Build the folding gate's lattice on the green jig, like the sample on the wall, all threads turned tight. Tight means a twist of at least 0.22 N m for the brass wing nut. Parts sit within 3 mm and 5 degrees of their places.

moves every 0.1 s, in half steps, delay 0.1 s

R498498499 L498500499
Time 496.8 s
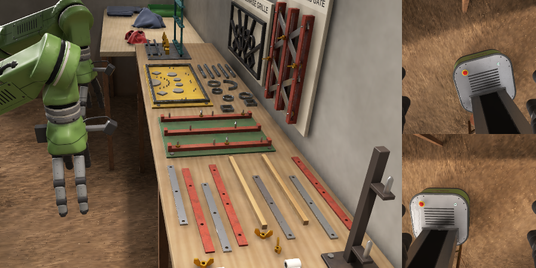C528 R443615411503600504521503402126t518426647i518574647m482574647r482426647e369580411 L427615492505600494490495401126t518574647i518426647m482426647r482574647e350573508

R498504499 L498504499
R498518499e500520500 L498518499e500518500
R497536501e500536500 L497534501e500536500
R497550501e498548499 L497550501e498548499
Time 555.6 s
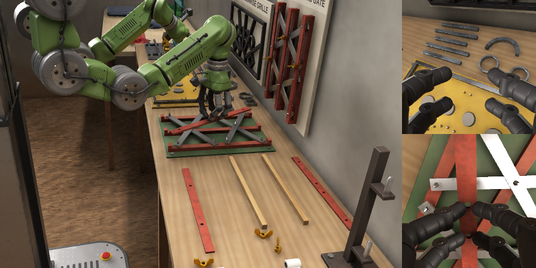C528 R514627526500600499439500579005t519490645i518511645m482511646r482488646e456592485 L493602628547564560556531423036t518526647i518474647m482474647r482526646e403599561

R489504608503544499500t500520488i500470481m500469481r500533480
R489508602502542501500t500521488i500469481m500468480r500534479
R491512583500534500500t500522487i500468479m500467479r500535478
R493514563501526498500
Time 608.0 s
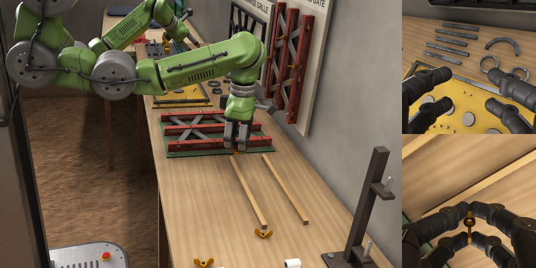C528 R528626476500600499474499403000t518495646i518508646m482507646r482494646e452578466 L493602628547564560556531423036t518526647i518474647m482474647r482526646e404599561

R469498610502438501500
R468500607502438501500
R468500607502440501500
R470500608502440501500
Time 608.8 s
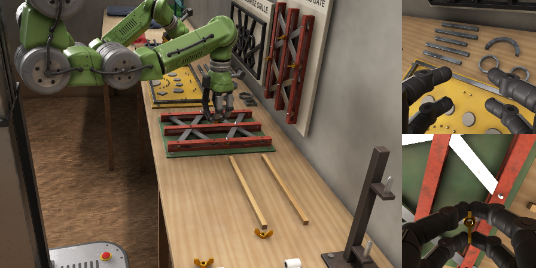C528 R515626525500600499563500422000t518495646i518508646m482507646r482494646e453575483 L493602628547564560556531423036t518526647i518474647m482474647r482526646e404600561

R468506607503438499500
R471508604503442499500
R472510596502446501500
R477514579502454501500
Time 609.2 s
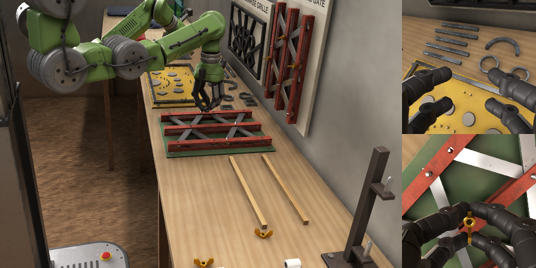C528 R510628544500600499587500451000t518495646i518508646m482507646r482494646e454574491 L493602628547564560556531423036t518526647i518474647m482474647r482526646e404600561

R482518559502464501500
R490516537503478499500
R494512517503488499500
R499506504
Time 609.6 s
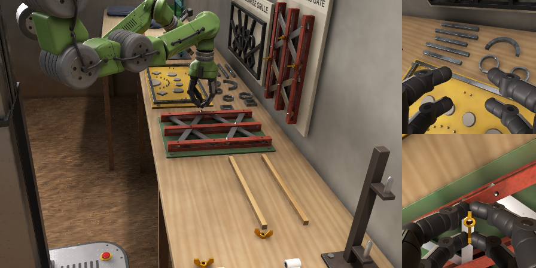C528 R506631558500600499597500476000t518495646i518508646m482507646r482494646e456573499 L493602628547564560556531423036t518526647i518474647m482474647r482526646e404600561

hold
hold
hold
hold
hold
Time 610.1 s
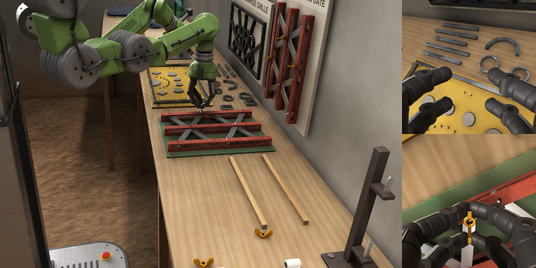C528 R506632559500600500597500477000t518495646i518508646m482507646r482494646e456573500 L493602628547564560556531423036t518526647i518474647m482474647r482526646e404600561

R498498495
hold
R499498496
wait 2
R498500499500492500500e502492501
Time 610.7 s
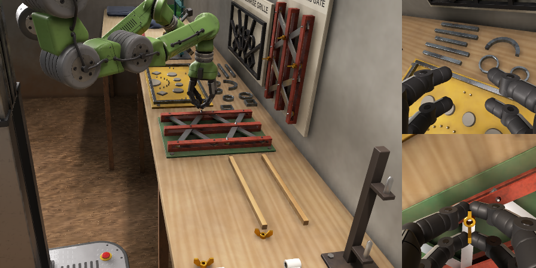C528 R506632558500600500597500477000t518495646i518508646m482507646r482494646e456573499 L493602628547564560556531423036t518526647i518474647m482474647r482526646e404600561

R498502499500484500500e501492503
R498502499500484500500
R499506497500486500500
R501504498
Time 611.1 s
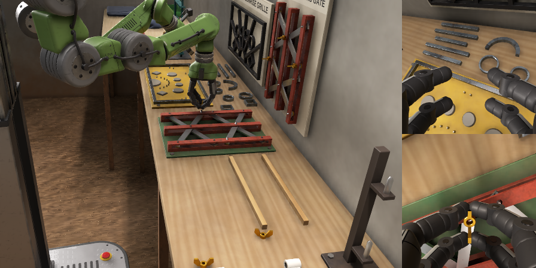C528 R506632558500600500599500485000t518495646i518508646m482507646r482494646e456572500 L493602628547564560556531423036t518526647i518474647m482474647r482526646e403599561

R501506498
R499506497
R499506497
R499506497
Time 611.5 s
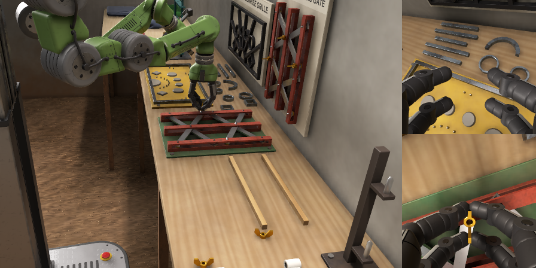C528 R506634559500600500599500489000t518495646i518508646m482507646r482494646e456573500 L493602628547564560556531423036t518526647i518474647m482474647r482526646e403599561

R499504497500502500500
R499502497500516500500
R499500497500532500500
R499498497500552500500
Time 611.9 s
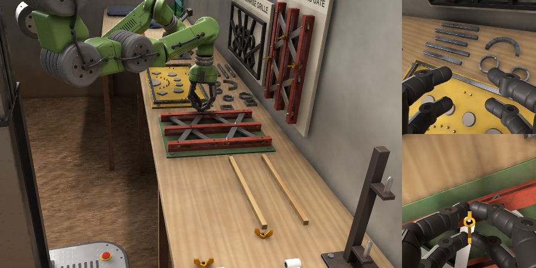C528 R506635558500600500598500482000t518494646i518507646m482507646r482494646e456574500 L493602628547564560556531423036t518526647i518474647m482474647r482526646e403599561

R501498498501572498500
R501498498501592498500
R501496498500608500500
R501498498500616500500
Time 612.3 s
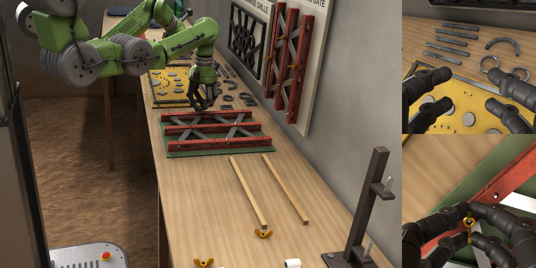C528 R506635559500600500581500441000t518494646i518507646m482507646r482494646e456576500 L493602628547564560556531423036t518526647i518474647m482474647r482526646e403599561

R501498498500618500500
R501496496500616500500
R501496496500616500500
R501496496500618500500
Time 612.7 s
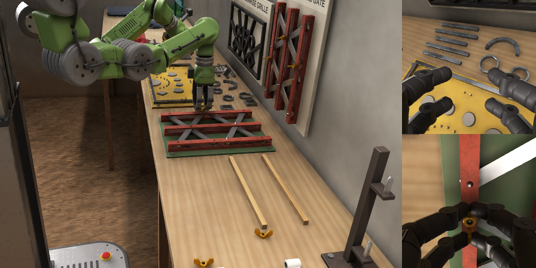C528 R506635559500600500512500401000t518494646i518507646m482507646r482494646e456579500 L493602628547564560556531423036t518526647i518474647m482474647r482526646e403599561

R499496496501618498500
R499496496500618500500
R499496496500618500500
R499496496500618500500
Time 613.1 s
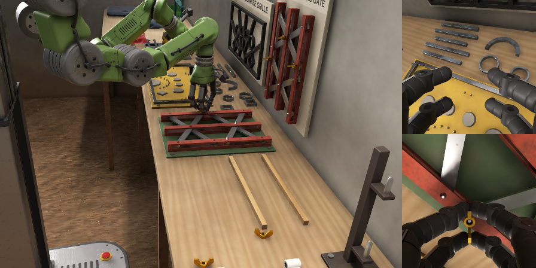C528 R506635558500600500428500431000t518494646i518507646m482507646r482494646e456583500 L493602628547564560556531423036t518526647i518474647m482474647r482526646e403599561

R499496496500618500500
R499496496500616500500
R499496497500618500500
R499496497500618500500
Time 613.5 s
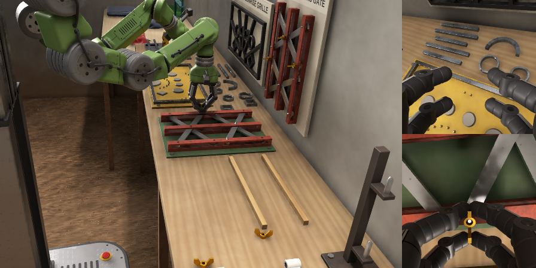C528 R506635558500600500400500507000t518495646i518507646m482507646r482494646e457587500 L493602628547564560556531423036t518526647i518474647m482474647r482526646e403599561

R497496497500616500500
R497496497500616500500
R499496497500618500500
R499496497500618500500
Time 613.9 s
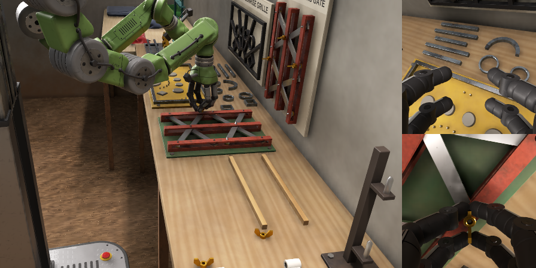C528 R506635558500600500430500571000t518495646i518507646m482507646r482494646e457589501 L493602628547564560556531423036t518526647i518474647m482474647r482526646e403599561

R499496497500618500500
R498496499500616500500
R498496499500616500500
R498496499500618500500
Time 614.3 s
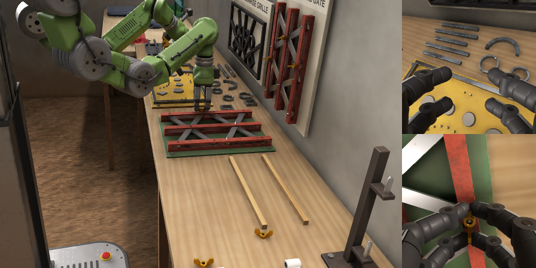C528 R506635558500600500515500599000t518494646i518507646m482507646r482494646e457591501 L493602628547564560556531423036t518526647i518474647m482474647r482526646e403599561

R498496499500618500500
R498496499500618500500
R500496500501614498500
R501496498501598498500
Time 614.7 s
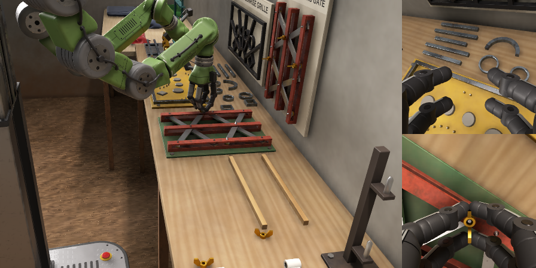C528 R506635558500600500577500564000t518494646i518507646m482507646r482494646e458593502 L493602628547564560556531423036t518526647i518474647m482474647r482526646e403599561

R501496498500576500500
R501496498500544500500
R501496498500518500500
hold
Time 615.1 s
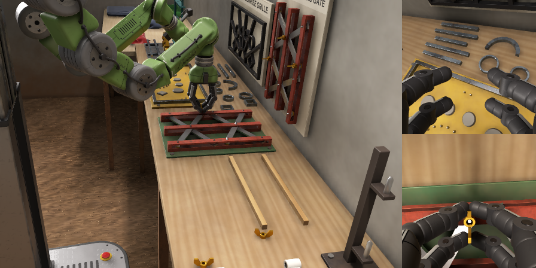C528 R506635558500600500599500514000t518494646i518507646m482507646r482494646e458594502 L493602628547564560556531423036t518526647i518474647m482474647r482526646e403599561

hold
R499496497501496498500t500519489i500473484m500473483r500527484
R499496497501494498500t500507497i500490496m500490496r500510496
R501496498500492500500t500499500i500501500m500501500r500499500
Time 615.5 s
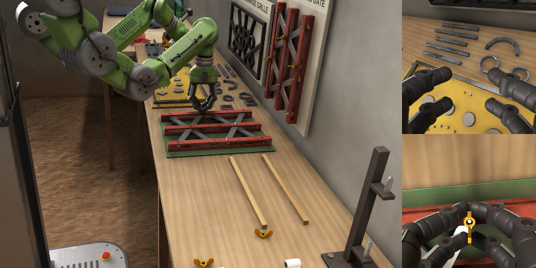C528 R506635558500600500599500513000t518494646i518507646m482507646r482494646e458594502 L493602628547564560556531423036t518526647i518474647m482474647r482526646e403599561

R499496497500492500500t500499500
R499498497500488500500t500499499i500501499m500502499r500499499
R499498497500482500500t500498499i500501499m500502500r500500499
R499498496500462500500t500494499i500504499m500506500r500496499
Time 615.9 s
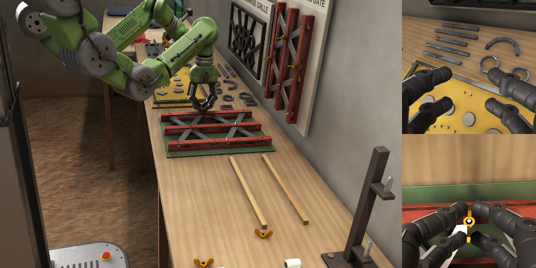C528 R506635558500600500598500520003t518492646i518511647m482509646r482490647e458593502 L493602628547564560556531423036t518526647i518474647m482474647r482526646e403599561

R499500496500440500500t500489501i500511500m500511501r500490500
R499500497500416500500t500487501i500516500m500513501r500485499
R499498497500398500500t500490501r500486499
R497498497500388500500i500505500m500506500r500494500
